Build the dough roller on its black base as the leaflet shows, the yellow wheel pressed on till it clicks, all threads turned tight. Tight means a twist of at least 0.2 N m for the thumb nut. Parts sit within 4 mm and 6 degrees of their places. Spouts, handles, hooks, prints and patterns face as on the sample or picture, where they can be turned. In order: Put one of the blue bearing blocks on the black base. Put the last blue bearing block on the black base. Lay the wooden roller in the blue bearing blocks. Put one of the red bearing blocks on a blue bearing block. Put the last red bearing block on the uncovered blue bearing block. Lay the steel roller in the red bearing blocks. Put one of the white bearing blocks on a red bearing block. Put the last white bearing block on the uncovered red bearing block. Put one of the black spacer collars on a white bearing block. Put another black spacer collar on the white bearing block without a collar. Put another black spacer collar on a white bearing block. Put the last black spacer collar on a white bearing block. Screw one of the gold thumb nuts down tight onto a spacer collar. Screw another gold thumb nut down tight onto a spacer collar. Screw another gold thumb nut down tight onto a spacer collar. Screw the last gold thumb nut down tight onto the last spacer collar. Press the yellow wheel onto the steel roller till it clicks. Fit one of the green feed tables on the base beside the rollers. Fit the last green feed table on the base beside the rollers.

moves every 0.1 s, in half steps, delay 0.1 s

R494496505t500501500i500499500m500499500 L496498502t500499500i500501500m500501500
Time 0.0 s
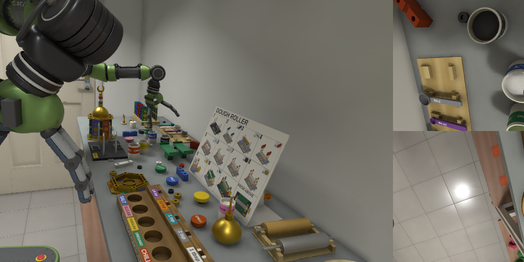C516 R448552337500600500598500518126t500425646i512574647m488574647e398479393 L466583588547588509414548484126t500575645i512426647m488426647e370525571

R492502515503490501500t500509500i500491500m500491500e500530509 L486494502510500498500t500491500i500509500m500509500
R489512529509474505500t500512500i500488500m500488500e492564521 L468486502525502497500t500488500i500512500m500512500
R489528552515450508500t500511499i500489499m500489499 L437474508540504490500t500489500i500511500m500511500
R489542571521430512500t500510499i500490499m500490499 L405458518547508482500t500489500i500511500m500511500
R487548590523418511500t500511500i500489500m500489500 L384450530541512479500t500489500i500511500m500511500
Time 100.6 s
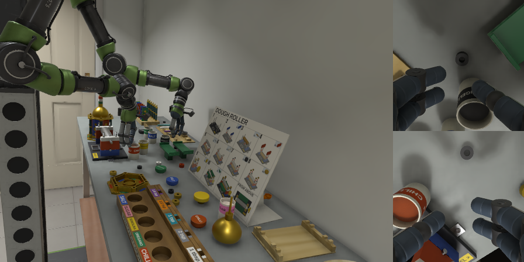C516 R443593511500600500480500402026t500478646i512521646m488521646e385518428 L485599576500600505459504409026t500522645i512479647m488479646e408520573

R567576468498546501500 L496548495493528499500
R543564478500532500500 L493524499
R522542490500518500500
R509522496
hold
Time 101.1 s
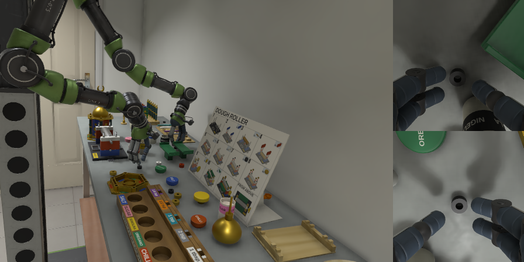C516 R454606506499600500455499411026t500478646i512521646m488521646e382521440 L485607575501600500444501417026t500522645i512479647m488479646e417515574

hold
hold
R497500499
hold
L496498500
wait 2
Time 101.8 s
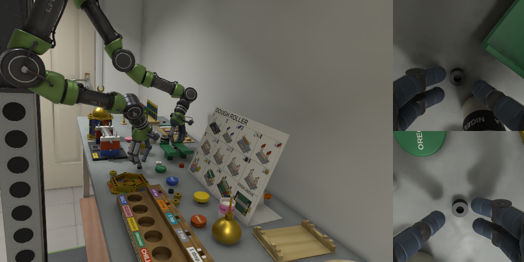C516 R455607505499600499454499411026t500478646i512521646m488521646e383521441 L485607575501600501445501417026t500522645i512479647m488479646e417515575

hold
L498506501
L496514502500498500500
L496520502
L497522499i500501500
L499518498t500497499i500503499m500502499
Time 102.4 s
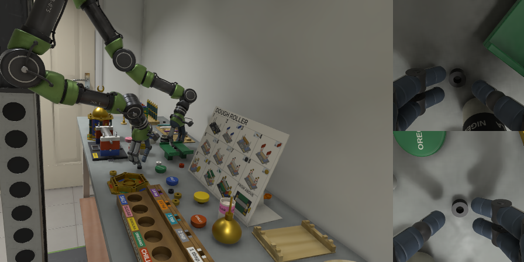C516 R455607505499600499454499411026t500478646i512521646m488521646e383521441 L485609575500600500445501416026t500522645i512479647m488479646e418514575

L499512498t500498500i500501500m500502500
L497506499t500497499i500502499
L498502501t500497499i500502499m500502500
Lt500500501i500500501m500500501
Lt500498501i500502501m500503500
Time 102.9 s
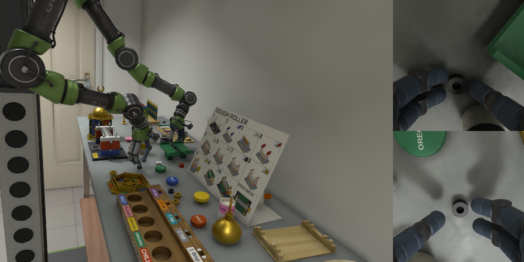C516 R455607506499600499454499411026t500478646i512521646m488521646e383521441 L485612575500600500445501416020t500519644i512482646m488481646e421513575

Lt500497501i500504501m500504501
Lt500496500i500505500m500505500
Lt500495500i500506500m500505500
Lt500495500i500506500m500506500
Lt500500501i500503500m500505500
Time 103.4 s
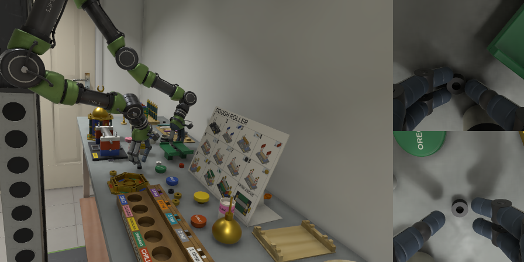C516 R455607505499600499454499411026t500478646i512521646m488521646e383521441 L485612575500600500445501416011t500515646i512487647m488487647e421512575

L497502499t500498499i500502499m500502499
Lt500496498i500504498m500502498
hold
Lt500495499m500503499
hold
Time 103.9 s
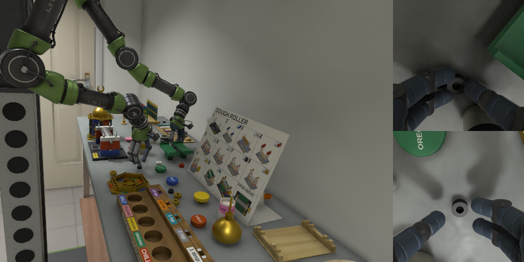C516 R455607505499600499454499411026t500478646i512521646m488521646e383521441 L485612575501600500445501416009t500514645i512488647m488488646e421512575

hold
L498478501t500496499
L499452498502498499500t500497499i500503499
L495420489502490495500m500502499
L487400477503482492500
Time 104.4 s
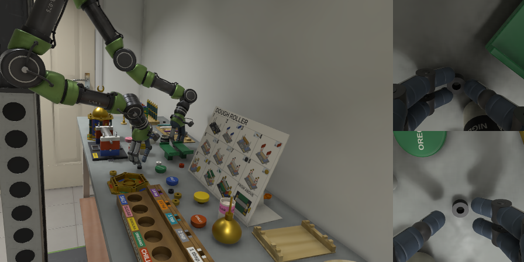C516 R455607506499600499454499411026t500478646i512521646m488521646e383521441 L485607575501600501446501416009t500514646i512488647m488488647e418514575

L454398469502476490500t500497499i500502499
L418406466501472488500m500502500
L381428468500472491500t500498499
L360446471499472494500
L351462475496474497500
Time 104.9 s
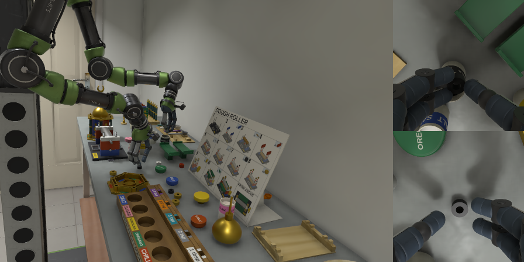C516 R455607505499600500454499411026t500478646i512521646m488521646e383521441 L472588569508600503462506408010t500514646i512487647m488487647e393526569

L348470477496476500500i500502500
L348472479496478502500
L348474477497478504500
L348474477495478504500
L348474479496480506500
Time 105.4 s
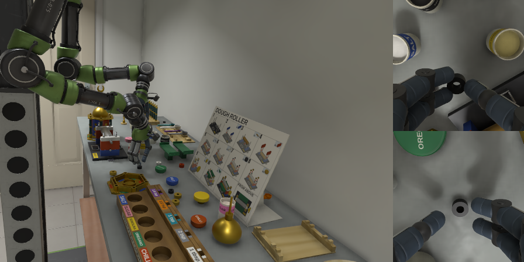C516 R455607506499600500454499411026t500478646i512521646m488521646e383521441 L440582565508600502479504402010t500514646i512487647m488488647e359530563

L348474479496480506500
L348476479498480505500
L351484480499478507500
L357492479500476509500
L384508484500478509500
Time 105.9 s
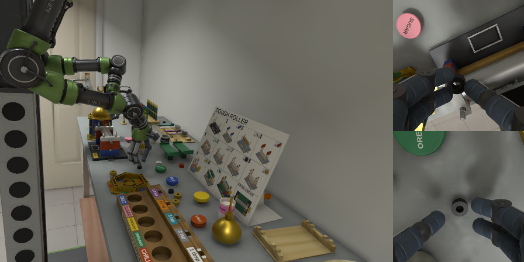C516 R454607506499600499454499411026t500478646i512521646m488521646e383521441 L408578561504600501494501400010t500514646i512487647m488488647e328521552

L419522487501482506500
L455524495
hold
hold
L500502500
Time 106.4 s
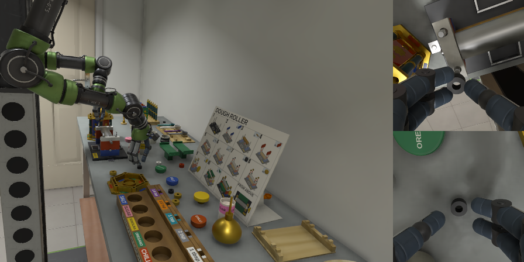C516 R454607505500600500454499411026t500478646i512521646m488521646e383521441 L394581559500600501504501400010t500514646i512487647m488488647e316512542

hold
hold
R498506501500502500500 L500504500t500496499i500504499m500503499
R498514501 L500510500499500498500t500495498m500504498
R498520501 L502516499i500504498
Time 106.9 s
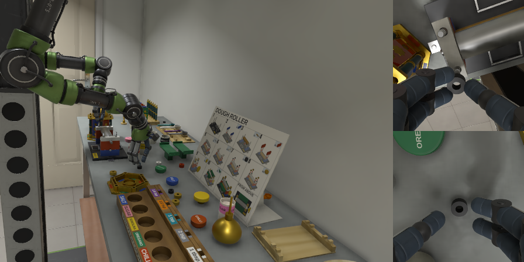C516 R454607506499600499454499411026t500478646i512521646m488521646e383521441 L394581559500600501504501400009t500514646i512487647m488488647e315512543

R500522500t500501500 L502522499
R500518500t500504499i500498500m500498500 L502528499
R500514500t500504500i500497500m500497500 L500530500
R500508500t500505500i500495500m500495500 L500526500
Rt500504500i500495500m500495500 L501516502
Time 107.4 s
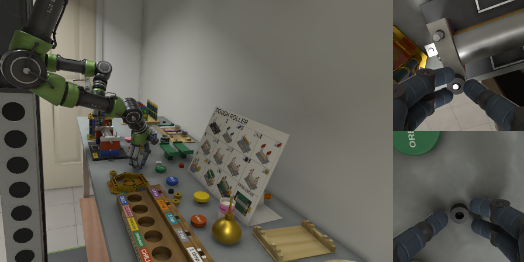C516 R454611506499600499454499411020t500481645i512519646m488519646e384522441 L394586559501600501504501400009t500514645i512488647m488488647e316512542

Rt500505500i500495500m500495500 L500508500
Rt500505500i500495500m500495500
Rt500505500i500495500m500495500
Rt500501500i500499500m500499500
R500502500t500504498i500498499m500498499
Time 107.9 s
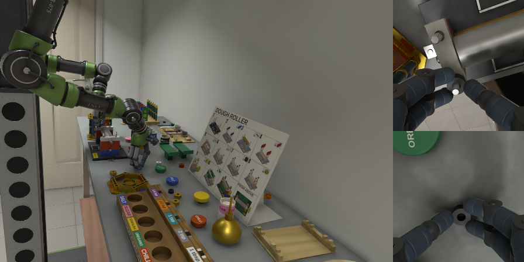C516 R454611506500600500454499411010t500487646i512513647m488514647e384522441 L394588559501600501504501400009t500514645i512488647m488488647e317513543

hold
Rt500505498i500496498m500496498
Ri500496499
R501502502 L503502501
hold
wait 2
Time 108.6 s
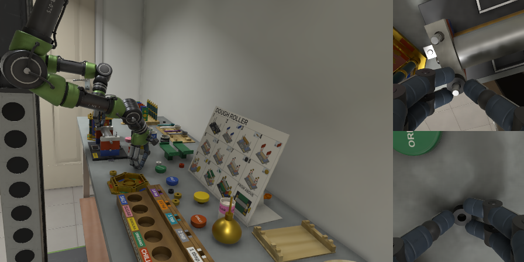C516 R454612506500600499454499411009t500487645i512513647m488514646e384522441 L394588559501600501504501400009t500514645i512488647m488488647e317513543

R502482499t500503499m500497499 Lt500497499i500503499m500503499
R502458499i500497499 Lt500499500i500501500m500501500
R500428500t500502500m500497500 L500498500t500501500i500499500m500499500
R500406500m500498500 L500494500
R500390500i500498499 L503474501t500502500i500498500m500498500
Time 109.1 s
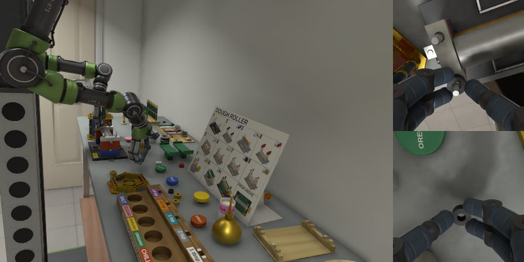C516 R454604506500600500454499411010t500487646i512513647m488514647e383521440 L395588559501600501504501400011t500515646i512487647m488487647e317513543

R500384500 L506454504503506496500t500503500i500497500m500497500
R500400500 L526446518513526485500t500507500i500492500m500492500
R500424500 L548452535523546474500
R500456500 L572466554533560467500m500495500
L587480567539566466500i500498500
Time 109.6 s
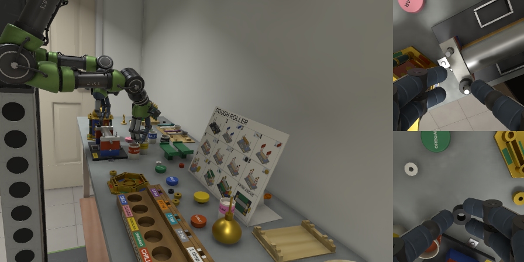C516 R454583506500600500454500411010t500487646i512513647m488514647e379519437 L400579563512599508487509401025t500522646i512480647m488480647e316513544

Rt500502499i500499500 L599492575545568468500
L605498581547568469500
L607500582551566472500
L608502584552564475500
L609502581552564480500
